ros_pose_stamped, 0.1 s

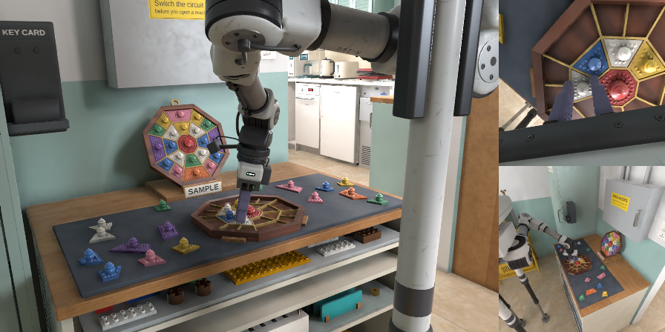R 530 277 41, 7 20 -98, 96 -28 1, 25. Base. Camera -309 513 365, 93 -29 -24, -30 -95 -3
pose: {position: {x: 0.5297, y: 0.2766, z: 0.0405}, orientation: {x: -0.796, y: -0.596, z: -0.087, w: 0.059}}
gripper: {position: 0.0253}
base: {forward: 0.0000, left: 0.0000, turn_left: 0.000}

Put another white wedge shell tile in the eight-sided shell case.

pose: {position: {x: 0.5297, y: 0.2766, z: 0.0406}, orientation: {x: -0.796, y: -0.596, z: -0.087, w: 0.059}}
gripper: {position: 0.0254}
